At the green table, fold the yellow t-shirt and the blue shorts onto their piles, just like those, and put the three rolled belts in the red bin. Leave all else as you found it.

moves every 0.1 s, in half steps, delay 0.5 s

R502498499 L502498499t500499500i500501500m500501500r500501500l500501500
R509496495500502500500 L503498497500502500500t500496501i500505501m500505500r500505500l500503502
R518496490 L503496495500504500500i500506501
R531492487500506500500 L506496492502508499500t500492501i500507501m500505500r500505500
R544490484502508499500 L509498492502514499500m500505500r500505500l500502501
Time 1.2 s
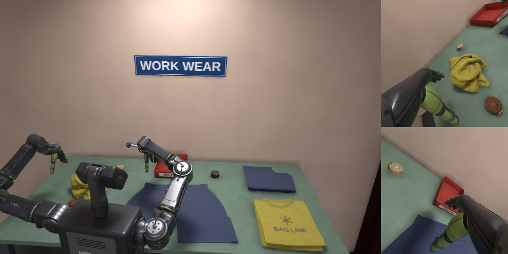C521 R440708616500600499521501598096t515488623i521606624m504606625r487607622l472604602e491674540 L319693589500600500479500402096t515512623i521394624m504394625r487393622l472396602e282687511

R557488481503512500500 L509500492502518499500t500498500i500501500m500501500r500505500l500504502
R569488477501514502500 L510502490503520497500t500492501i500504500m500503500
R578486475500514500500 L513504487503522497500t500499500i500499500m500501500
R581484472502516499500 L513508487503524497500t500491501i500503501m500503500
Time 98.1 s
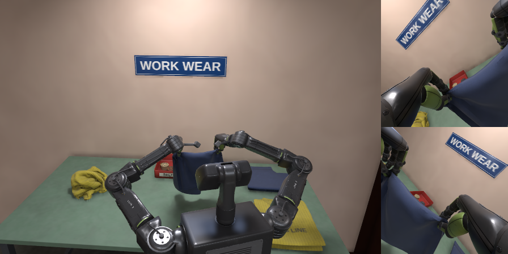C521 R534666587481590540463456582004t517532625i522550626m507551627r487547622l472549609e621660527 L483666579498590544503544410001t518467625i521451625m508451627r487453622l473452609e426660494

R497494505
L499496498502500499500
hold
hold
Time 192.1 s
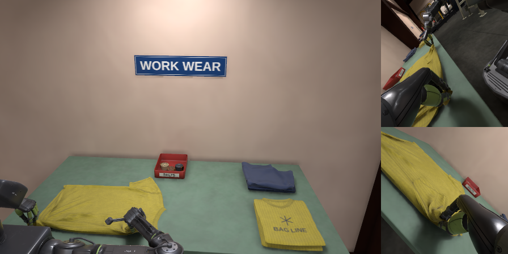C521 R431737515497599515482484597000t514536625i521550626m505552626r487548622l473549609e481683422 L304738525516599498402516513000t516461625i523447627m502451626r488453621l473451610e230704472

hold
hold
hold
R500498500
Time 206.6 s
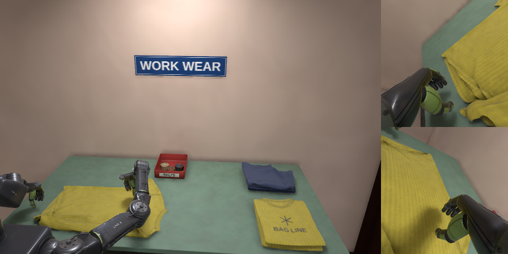C521 R418727577500600500435500576044t515517625i521577625m504576625r488577622l472579609e444691487 L298731558500600499493499400044t515483625i521423625m504424625r488423621l473421609e238665485

B553491500
B554491500
B552492499
B548492499
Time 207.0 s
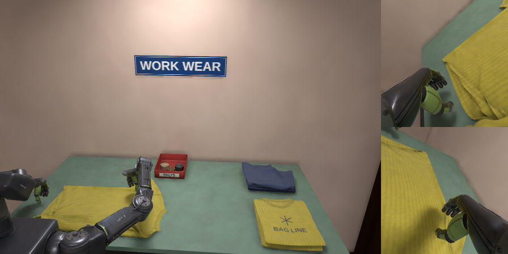C521 R422728591500600500435500576044t515517625i521577625m504576625r488577622l472579609e448691504 L301731572500600499493499400044t515483625i521423625m504424625r488423621l473421609e242665502

B542493500
B535494500
B526496500
B515497500
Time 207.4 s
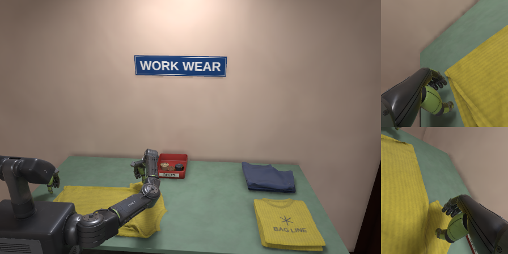C521 R428728614500600500435500576044t515517625i521577625m504576625r488577622l472579609e454691526 L307731595500600499493499400044t515483625i521423625m504424625r488423621l473421609e248665524

hold
hold
hold
hold
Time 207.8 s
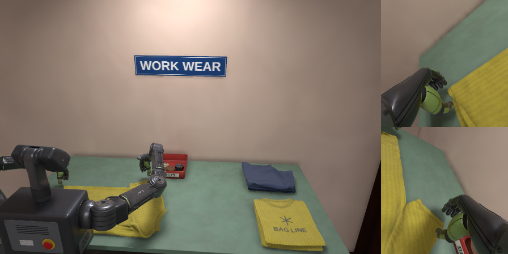C521 R432728631500600500435500576044t515517625i521577625m504576625r488577622l472579609e458691541 L312732612500600499492499400044t515483625i521423625m504424625r488423621l473421609e251665539

hold
hold
hold
hold
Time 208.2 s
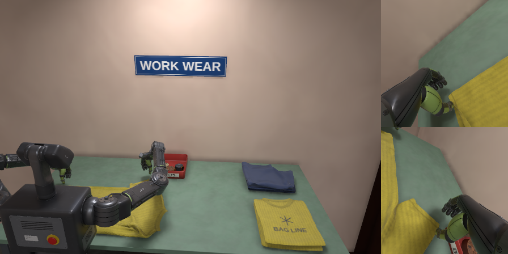C521 R433727632500600500435500576044t515517625i521577625m504576625r488577622l472579609e458691542 L312731613500600500492500400044t515483625i521423625m504424625r488423621l473421609e252665540

hold
hold
R500512497 L500508497
R501526494 L501520494
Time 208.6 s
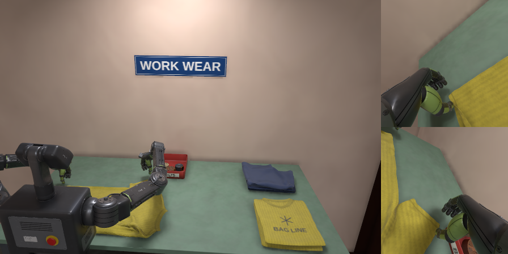C521 R433728633500600500435500576044t515517625i521577625m504576625r488577622l472579609e458691543 L312732614500600499492499400044t515483625i521423625m504424625r488423621l473421609e252665541

R501534492 L501528492
R500538490 L501530492
R500542490 L499530493
R499542493 L501530494503500500500
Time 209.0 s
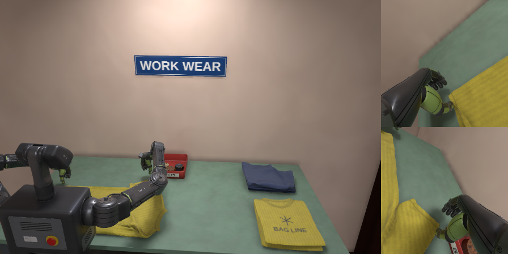C521 R433728632500600500435500576044t515517625i521577625m504576625r488577622l472579609e458692543 L312731614500600499492499400044t515483625i521423625m504424625r488423621l473421609e252665541

R499536493 L501528494
R499530493 L501522494
R501516494 L501512494
hold
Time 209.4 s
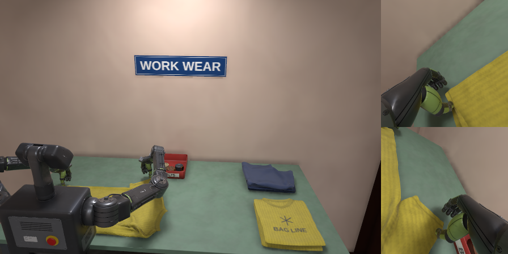C521 R433736631500600500435500576044t515517625i521577625m504576625r488577622l472579609e459697541 L312738613500600499492499400044t515483625i521423625m504424625r488423621l473421609e252668541

hold
L499496498
hold
R500498497
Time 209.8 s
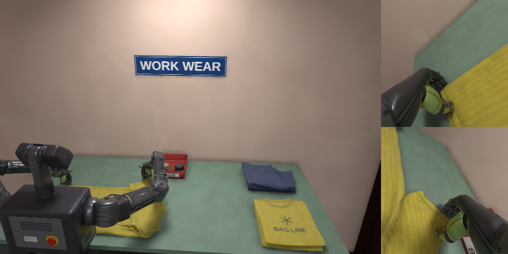C521 R433744630500600499435500576044t515517625i521577625m504576625r488577622l472579609e459700539 L312744612500600500492500400044t515483625i521423625m504424625r488423621l473421609e252671542

R500500497 L502500499
R500504497 L502504499
R499506498 L500504497
R499504498 L499504498
R500504497 L499504498
R500504497 L500506497
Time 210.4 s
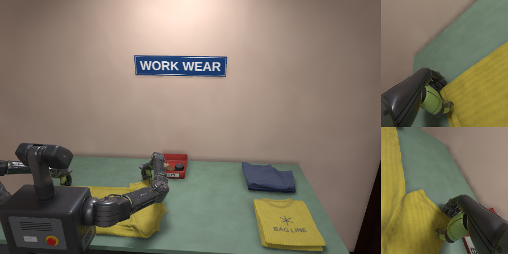C521 R433744630500600500435500576044t515517625i521577625m504576625r488577622l472579609e460700539 L312744612500600500492500400044t515483625i521423625m504424625r488423621l473421609e252671542

R500506497 L500506497
R500508497
Lt501500500
L500506500
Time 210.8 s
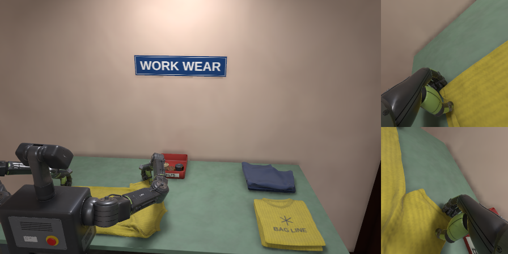C521 R432745630500600500435500576044t515517625i521577625m504576625r488577622l472579609e459701539 L312745612500600500492500400044t515483625i521423625m504424625r488423621l473421609e252672542

Rt500500499
Rt500506500i500495500m500495500r500495500l500496500 L500506497t501495500i500504500m500505500r500505500l500504500
Rt500505500
Ri500495500m500495500r500495500l500496500 Li500505500m500505500r500505500
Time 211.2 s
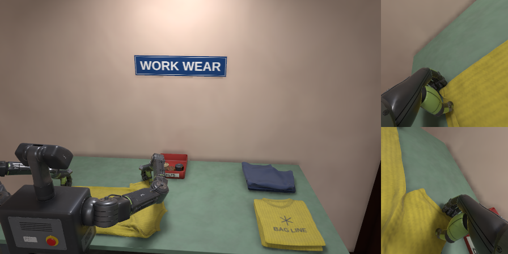C521 R432746630500600500435500576044t515517625i521577625m504576625r488577622l472579609e459701540 L312745612500600500492500400044t514483624i521423625m504424625r488423621l473421609e252672542

R502508499t500505500i500495500m500495500r500495500l500495500 Lt501495500i500504500m500505500r500505500l500504500
Ri500495500m500495500r500495500 Li500504500m500505500r500505500l500504500
Rt500505500i500495500m500495500r500495500l500495500 Lt501495500i500504500m500505500r500505500l500504500
Rt500505500i500495500m500495500r500495500l500495500 Li500504500m500505500r500505500l500504500
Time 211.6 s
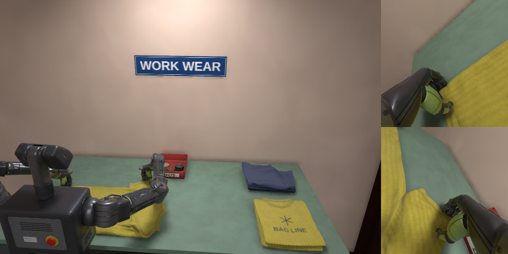C521 R432746630500600500435500576038t515520624i521573625m504573625r488573622l472576609e459701540 L312746612500600500492500400040t514482624i521426625m504427625r488426621l473424609e252672542

Rt500506500i500495500m500495500r500495500l500495500 Lt500495500i500504500m500505500r500505500l500505500
Rt500506500i500495500m500495500r500495500l500495500 Lt500494500i500504500m500505500r500505500l500505500
R500506497t500506500i500495500m500495500r500495500l500495500 Li500504500m500505500r500505500l500505500
Rt500506500i500495500m500495500r500495500l500494500 Lt501494500i500504500m500505500r500505500l500506500
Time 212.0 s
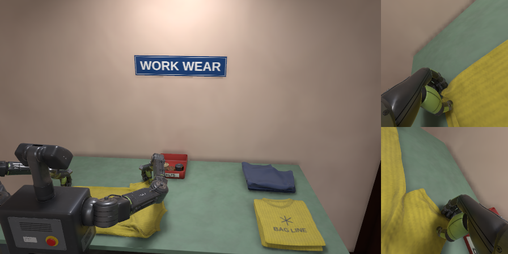C521 R432746630500600500435500576030t515523625i521568625m504567625r488567622l472571609e459701540 L312745612500600500492500400033t515480624i521431625m504433625r488432621l473428609e252672542

Rt501507500i500495500m500495500r500495500l500494500 Lt501493500i500504500m500505500r500505500l500506500
Rt501507500i500495500m500495500r500495500l500494500 L499504498t501493500i500505500m500505500r500505500l500506500
Rt501507499i500494500m500495500r500494500l500494500 Lt501493500i500505500m500506500r500505500l500506500
R500508497t500507499i500494500m500495500r500494500l500494500 Lt500493500i500505500m500506500r500505500l500506500
